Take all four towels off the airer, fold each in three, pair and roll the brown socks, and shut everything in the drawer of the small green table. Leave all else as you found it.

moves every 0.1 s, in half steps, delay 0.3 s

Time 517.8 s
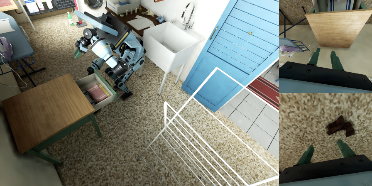C554 R372869549487599489563500422080e423790614 L395681460440577476537500407036e481683439

L500502500
R500502500
R500502500 L500500500
R500504500 L500502500e498508498
L500504500e496510498
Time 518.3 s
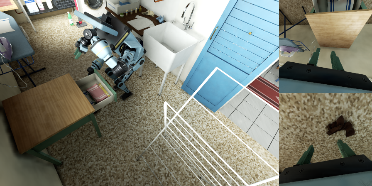C554 R372869549487599489563500422080e423791614 L395682460440577476537500407036e480685439

R500504500 L500504500e496510498
L500504500e494510499
R500504500
R500504500 L498504500
R500504500e502506498 L500504500e498506500
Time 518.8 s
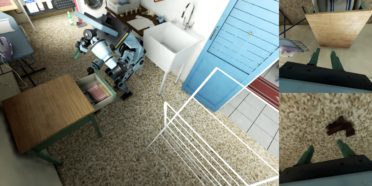C554 R372870549487599489563500422080e423791614 L395682460440577476537500407036e480686439

R500504500e502508500 L500506500e496508498
R500504500e500506500 L500506500e496508498
R500504500e500504500 L500504500e496506498
R500506500e500506500 L500506500e496508498
R500506500e500506500 L500504500e496508498
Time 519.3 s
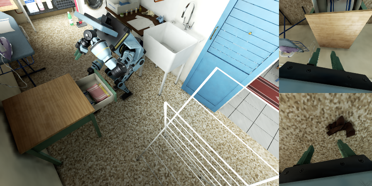C554 R372871549487599489563500422080e424792613 L395683460440577476537500407036e479688438

R500504500e500506500 L500504500e496508498
R500506500e500506500 L500506500e496508498
R500506500e500506500 L500508500e496508498
R500506500e500506500 L500506500e496508498
R500506500e500506500 L500506500e496508498
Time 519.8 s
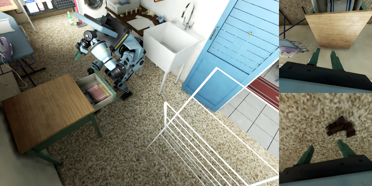C554 R372872549487598489563500422080e424794613 L395685460440577476537500407036e478690438

R500508500e500508500 L500506500e496508498
R500506500e500508500 L500506500e496510498
R500506500e500508500 L500506500e496510498
R500508500e500506500 L500508500e498510498
R500508500e500508500 L500508500e498510498
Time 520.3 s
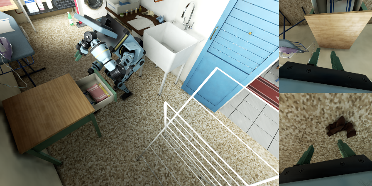C554 R372874549487599489563500422080e424795613 L395687460440577476537500407036e477693438

R500508500e500508500 L500508500e496510498
R500508500e500508500 L500508500e496510498
R500508500e500508500 L500508500e496510498
R500508500e500508500 L500508500e496510498
R500508500e500508500 L500508500e496510498
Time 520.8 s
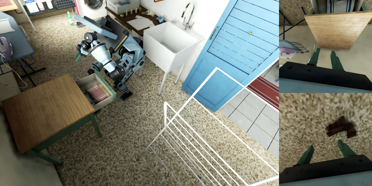C554 R372876549487599489563500422080e424798613 L395688460440577476537500407036e476696437

R500508500e500510500 L500508500e496512498
R500508500e500510500 L500510500e496512498
R500508500e500510500 L500510500e496512498
R500510500e500510500 L500510500e496512498
R500510500e500510500 L500510500e496512498
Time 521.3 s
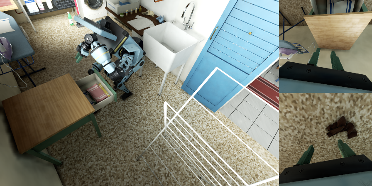C554 R372878549487599489563500422080e424800613 L395691460440577476537500407036e475699437

R500508500e500510500 L500508500e496510498
R500508500e500510500 L500508500e494510499
R500510502e500510500 L500510500e494512499
R500510502e500510500 L500510500e496512498
R500510500e500510500 L500510500e496512498
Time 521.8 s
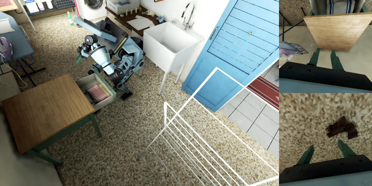C554 R372881549487598489563500422080e424802613 L395693459440577476537500407036e474702437

R500510500e498510500 L500510500e496512498
R500510500e498512500 L498510500e494512499
R500510500e500512500 L498510500e494512499
R502512500e500512498 L500510500e496512498
R502510500e500510498 L502510500e496512498
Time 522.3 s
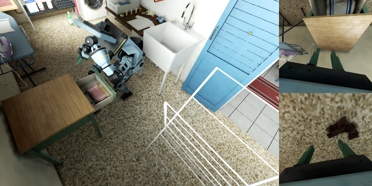C554 R372883549487599489563500422080e424805614 L395696460440577476537500407036e473705436

R500510500e500512500 L502510500e496514498
R500510500e500512500 L500512500e496514498
R500512500e500512500 L498512500e496512498
R500510500e500512500 L500510500e496512498
R500510500e500512500 L500510500e494514499
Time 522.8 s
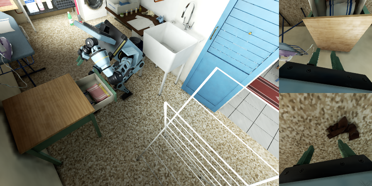C554 R372886549487599489563500422080e424808614 L395699460440577476537500407036e471709436

R500510500e500512500 L500510500e494514499
R500512500e500512500 L500512500e496514498
R500512500e500512500 L500512500e496512498
R500512500e500512500 L500510500e496512498
R500512500e500512500 L500510500e494512499
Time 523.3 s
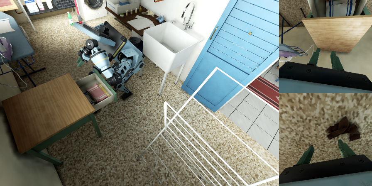C554 R372889549487599489563500422080e424811614 L395702460440577476537500407036e470712435

R500510500e500512500 L500512500e494514499
R500510500e500512500 L500512500e494514499
R500512500e500512500 L500512500e496514498
R500512500e500512500 L500510500e496512498
R498510500e500512500 L500510500e494512499
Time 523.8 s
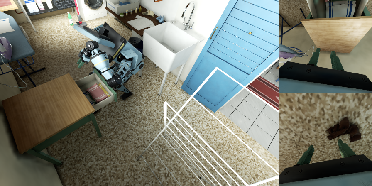C554 R372892549487599489563500422080e424815614 L395705460440577476537500407036e469716435

R500510500e500512500 L500512500e494514499
R500512500e500514500 L500512500e494514499
R500512500e500514500 L500512500e496512498
R500512500e500512500 L500510500e496512498
R500510500e500512500 L500512500e496512498
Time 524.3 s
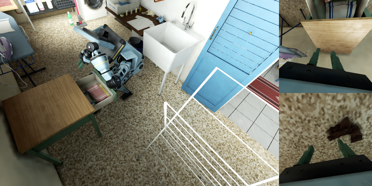C554 R372895549487599489563500422080e424818614 L395708460440577476537500407036e468720434

R500512500e500512500 L500512500e494514499
R500512500e500512500 L500512500e494514499
R500510500e500512500 L500512500e496512498
R500510500e500512500 L500512500e496512498
R500512500e500512500 L500510500e496512498
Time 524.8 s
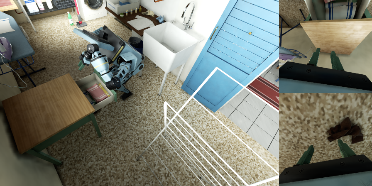C554 R372898549487599489563500422080e424821614 L395711460440577476537500407036e466723434

R500512500e498512500 L500510500e494512499
R500510500e498512500 L500510500e494512499
R500510500e500512500 L500512500e496512498
R500512500e500512498 L500512500e496512498
R500512500e500510498 L500510500e496512498
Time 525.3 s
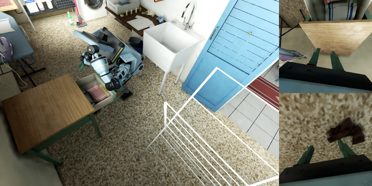C554 R372901549487599489563500422080e424825614 L395714460440577476537500407036e465727433

R500510500e500510498 L500510500e496512498
R500510500e500512500 L500510500e496512498
R500510500e500512500 L500512500e496512498
R500510500e500510500 L500510500e496512498
R500510500e498510500 L500510500e496512498
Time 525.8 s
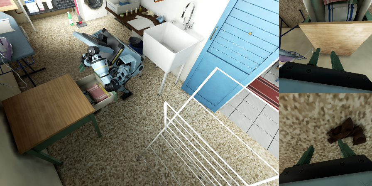C554 R372904549487599489563500422080e424827614 L395717460440577476537500407036e464730433

R500510500e498510500 L500510500e496512498
R500510500e498510500 L500510500e496510498
R500510500e498510500 L500510500e498510498
R500510500e496512500 L500510500e498510498
R500510500e496512502 L500510500e498510498
